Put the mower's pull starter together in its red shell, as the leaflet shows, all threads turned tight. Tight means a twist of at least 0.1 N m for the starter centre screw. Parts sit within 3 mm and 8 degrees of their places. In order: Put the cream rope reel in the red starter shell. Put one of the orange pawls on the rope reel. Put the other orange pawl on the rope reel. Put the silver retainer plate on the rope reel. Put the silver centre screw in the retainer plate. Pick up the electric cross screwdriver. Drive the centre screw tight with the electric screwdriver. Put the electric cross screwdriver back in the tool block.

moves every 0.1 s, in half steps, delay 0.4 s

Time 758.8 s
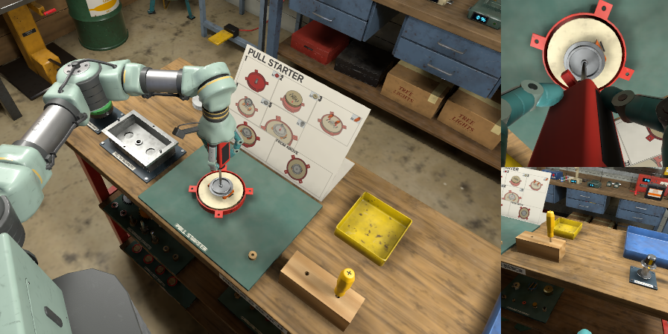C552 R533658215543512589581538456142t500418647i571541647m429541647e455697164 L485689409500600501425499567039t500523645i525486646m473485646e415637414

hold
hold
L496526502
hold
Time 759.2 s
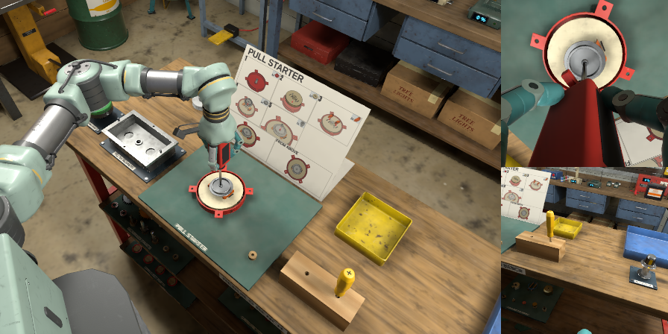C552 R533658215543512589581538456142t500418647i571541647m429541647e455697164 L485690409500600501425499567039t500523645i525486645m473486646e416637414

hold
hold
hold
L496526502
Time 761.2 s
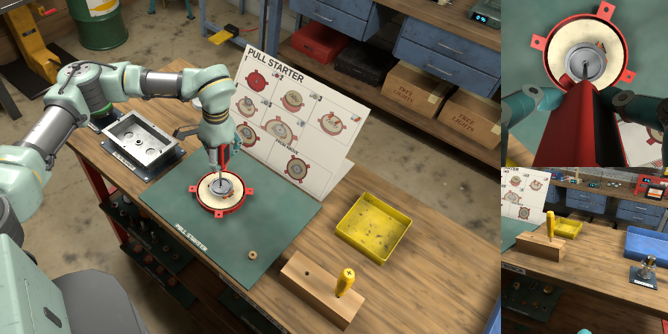C552 R533658215543512589581538456142t500418647i571541647m429541647e455697164 L485691409500600500424500565039t500523645i521484645m470490646e415638414

L496522502500484500500
L496502502500488500500
L500480498
L517456479500500500500
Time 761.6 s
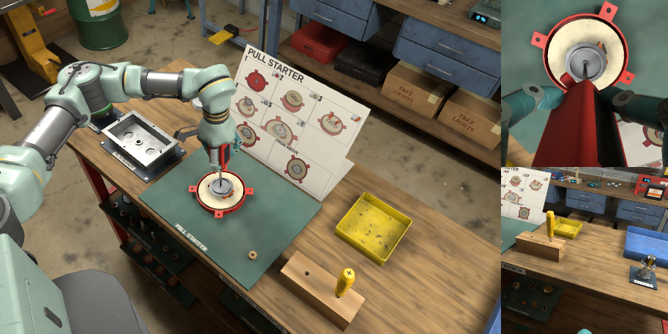C552 R533658215543512589581538456142t500418647i571541647m429541647e455697164 L485691409500600500420500560039t500523645i522485645m471488646e416638414

L534434454500504498500
L551432430500508498500
L560442417500508500500
L566456413500508500500
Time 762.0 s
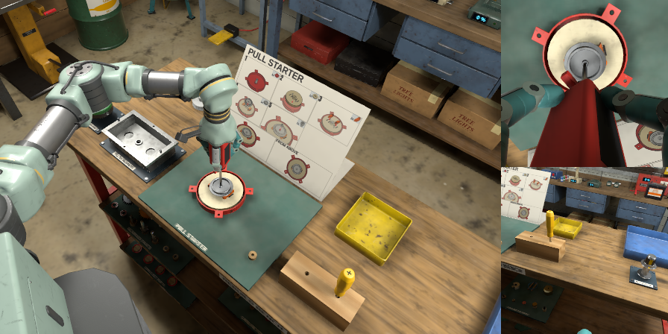C552 R533658216543512589581538456142t500418647i571541647m429541647e455697164 L486689409499600500417499556039t500523645i523486646m472487646e417637414

L570466415498508500500i471517482m532516483
L570478415498508500500
L570486413498508500500
L570492411500508500500
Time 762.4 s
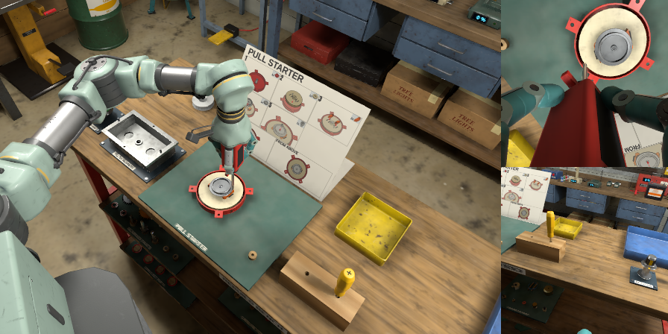C552 R533658216543512589581538456142t500418647i571541647m429541647e455697164 L497678395500600500420500560039t500523645i523486646m472487646e430632411

L570494409500508498500
L570496409500508498500
L570498411498508498500
L570502413498508498500
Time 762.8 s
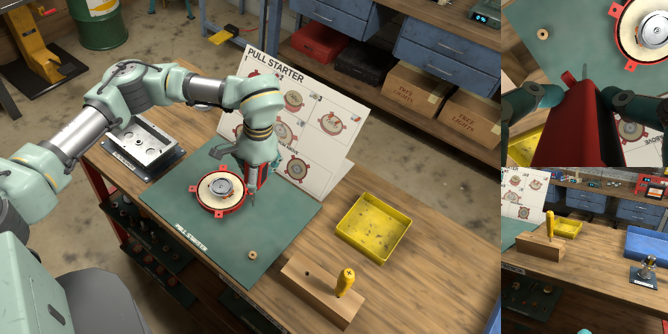C552 R533658216543512589581538456142t500418647i571541647m429541647e455697164 L510676379499600500423500564039t500523645i523486646m472487646e446631403

L570504413498508498500
L568506415500508498500
L562504419500506500500
L551504434500506498500i470516482m532517483
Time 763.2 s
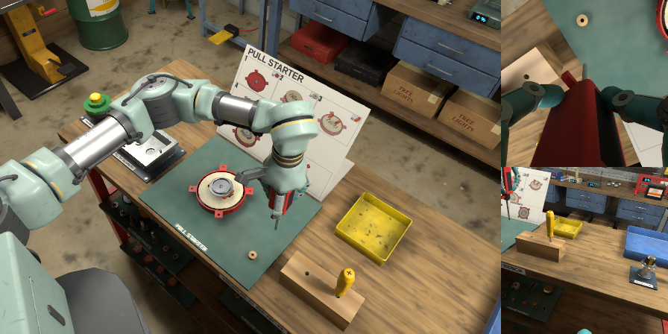C552 R533658215543512589581538456142t500418647i571541647m429541647e455697164 L524676363499600499426500567039t500523645i523486646m472487646e461630392

L538502450
L519500473
L506498490
L498496500
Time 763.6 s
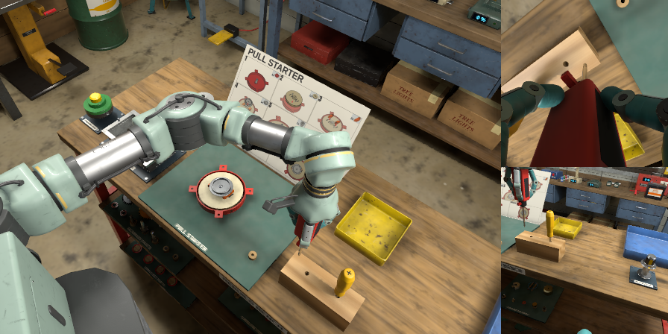C552 R533658215543512589581538456142t500418647i571541647m429541647e455697164 L536678348499600499429500571039t500523645i523485646m471487646e474630379

hold
hold
hold
hold
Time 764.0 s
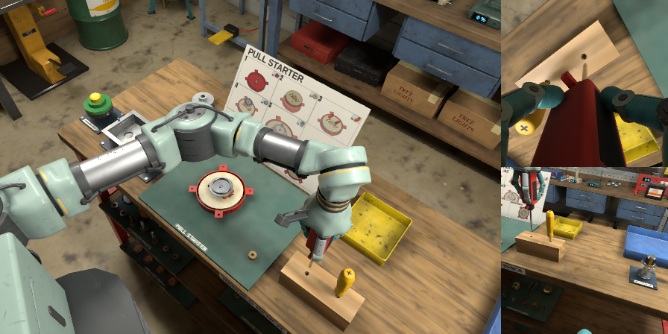C552 R533658216543512589581538456142t500418647i571541647m429541647e455697164 L539679344500600499430501571039t500523645i523485646m471488646e476631375

hold
L494496502
hold
hold
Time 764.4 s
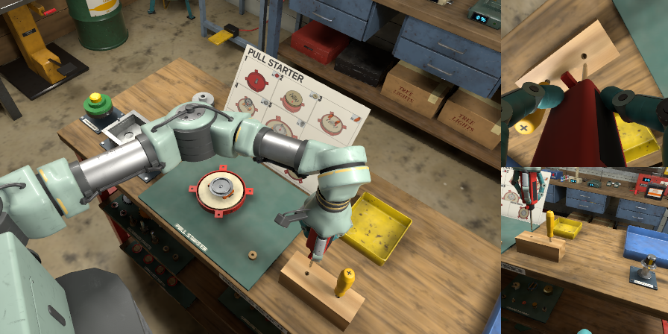C552 R533658215543512589581538456142t500418647i571541647m429541647e455697164 L539679344500600499430501571039t500523645i523485646m471488646e476631375

hold
hold
L494514498
L494532496498500500500
L494552496
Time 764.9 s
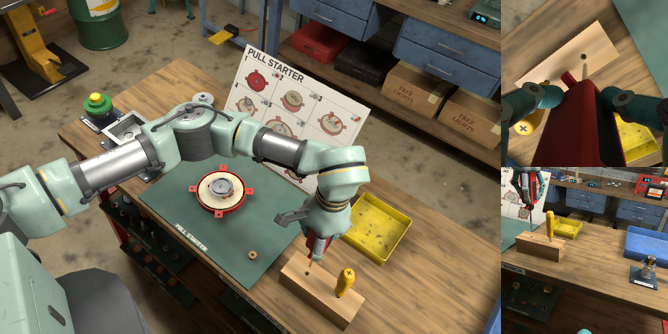C552 R533658216543512589581538456142t500418647i571541647m429541647e455697164 L539679344500600499430501571039t500523645i523485646m471488646e476631375

L494560496
L494564498
L496564500
L496558500
L496550500
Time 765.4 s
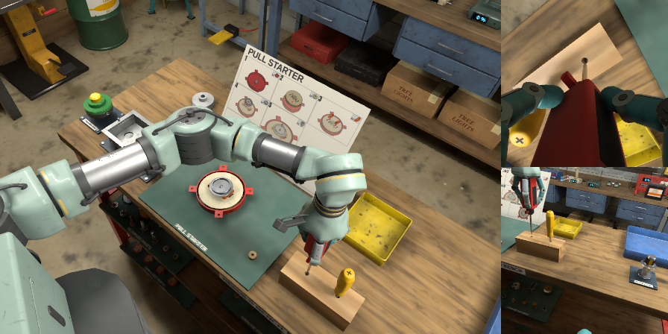C552 R533658215543512589581538456142t500418647i571541647m429541647e455697164 L539686343500600498430501571039t500523645i523485646m471488646e476637376

L496530500
hold
hold
hold
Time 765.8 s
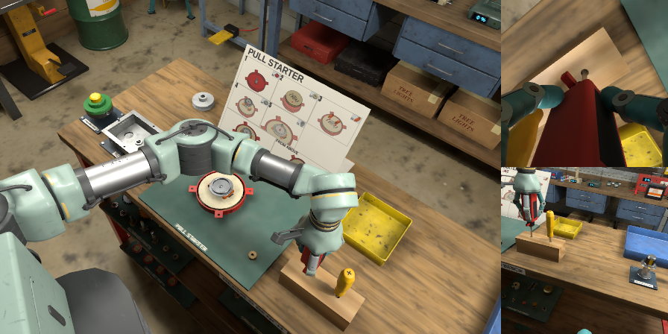C552 R533658215543512589581538456142t500418647i571541647m429541647e455697164 L539698343500600498430501571039t500523645i523485646m471488646e475645375

L496496500t500489496i484509493m518509494
Lt500499500i499500500m501500500
Lt500501500i501499500m499499500
Lt500502500i502499500m498499500
Lt500503499i503499499m498499499
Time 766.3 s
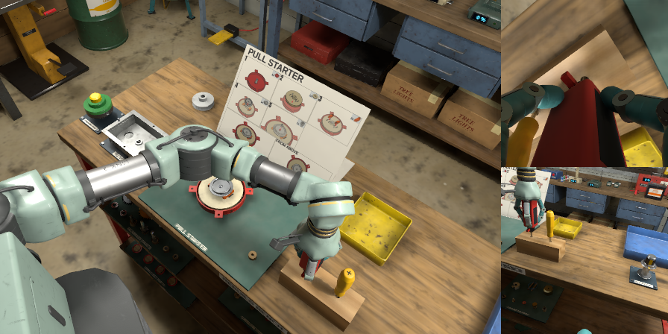C552 R533658215543512589581538456142t500418647i571541647m429541647e455697164 L539701343500600498430501571039t500523645i523485646m471488646e475646375

Lt500510500i507497500m495496500
Lt500513501i509496500m494493500
Lm496494500
Lm499497500
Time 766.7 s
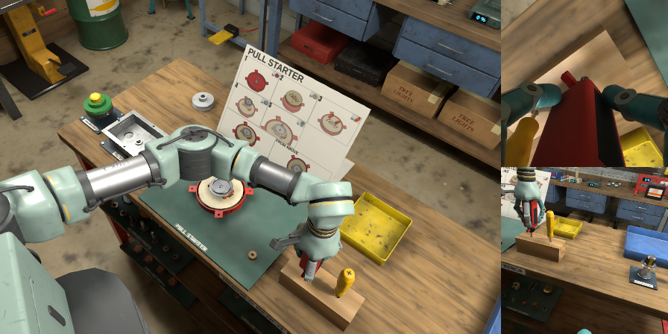C552 R533658215543512589581538456142t500418647i571541647m429541647e455697164 L539701343500600498430502571045t500526646i525484646m468486647e475646375

Lm502499500
L496488500t500501500
L496468500
L496440500t500501500
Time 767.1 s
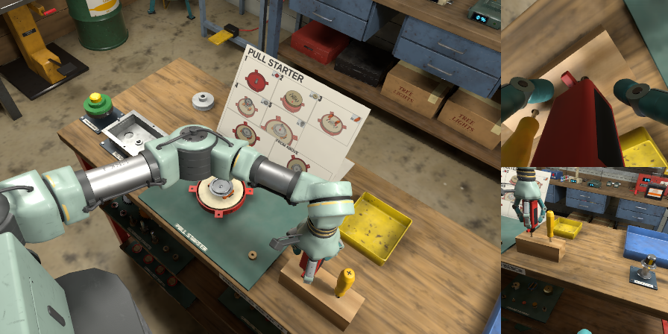C552 R533658215543512589581538456142t500418647i571541647m429541647e455697164 L539701343500600498430502571063t500538646i533480646m463480647e475646375

L498416500
L496400500
L496390500
L490396500502500494500e498442504
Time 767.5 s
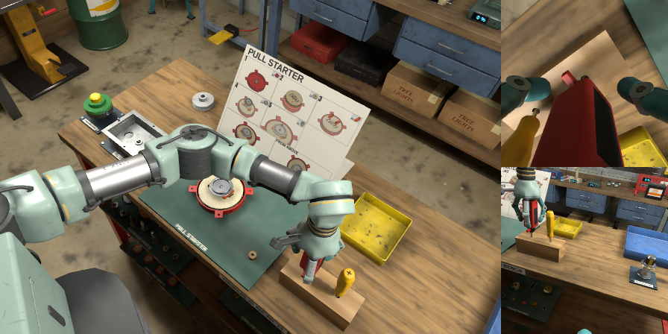C552 R533658215543512589581538456142t500418647i571541647m429541647e455697164 L539698343500600498430502571064t500539646i534480646m465480647e475643376

L478412499503500484500
L466434498505500474500
L458452496506500466500
L458462496506500464500
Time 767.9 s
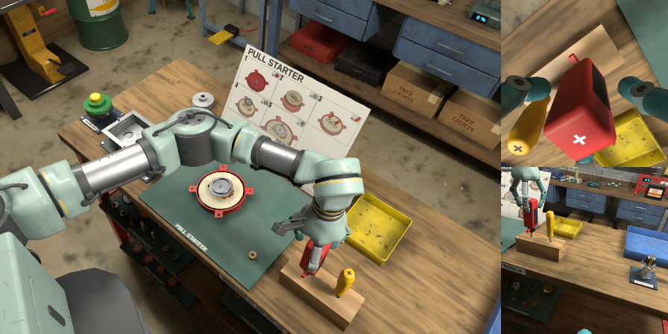C552 R533658215543512589581538456142t500418647i571541647m429541647e455697164 L538680343500600498430502571064t500540646i534480646m465480647e476630376

L458468496506500466500
L466472496507500472500
L472478495505500478500
L482486497503500486500
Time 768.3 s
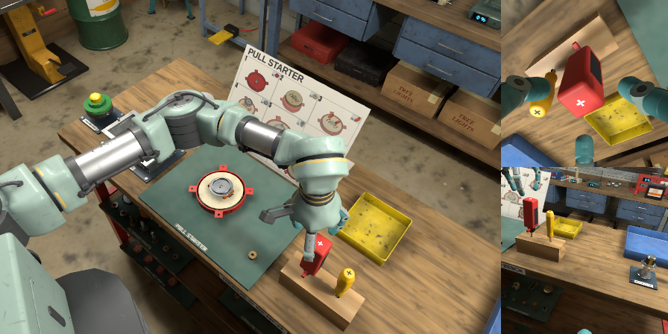C552 R533658215543512589581538456142t500418647i571541647m429541647e455697164 L533668342518598502431511571064t500540646i534480646m465480647e469629385

L488492499500500492500
hold
hold
L498498502
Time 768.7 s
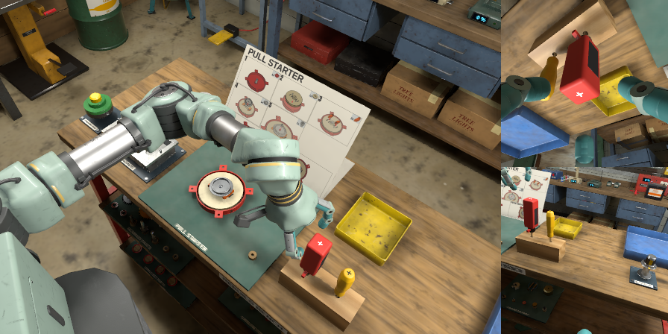C552 R533658215543512589581538456142t500418647i571541647m429541647e455697164 L528664342535594505434520572064t500540646i534480646m465480647e464630390

hold
hold
hold
hold
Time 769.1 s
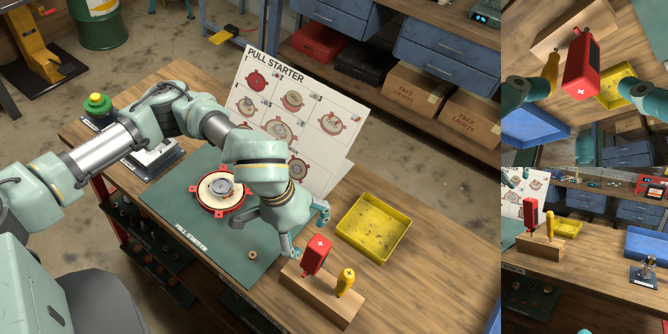C552 R533658216543512589581538456142t500418647i571541647m429541647e455697164 L528663342537593505434522572064t500540646i534480646m465480647e464631390

hold
hold
hold
hold
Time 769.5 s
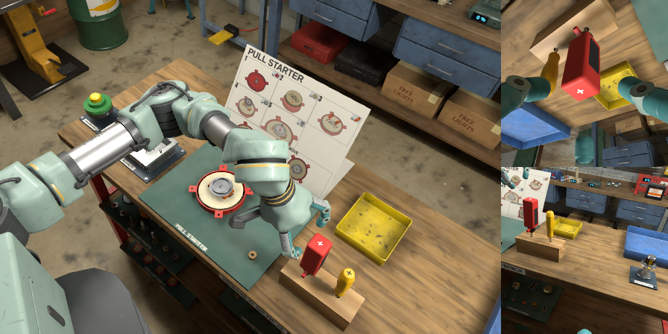C552 R533658215543512589581538456142t500418647i571541647m429541647e455697164 L528663342537593505434522572064t500540646i534480646m465480647e464631390

hold
hold
hold
hold
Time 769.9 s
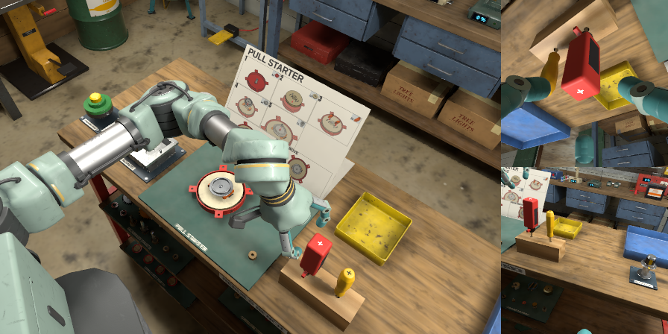C552 R533658215543512589581538456142t500418647i571541647m429541647e455697164 L528663342536593505434522572064t500540646i534480646m465480647e464631390

done
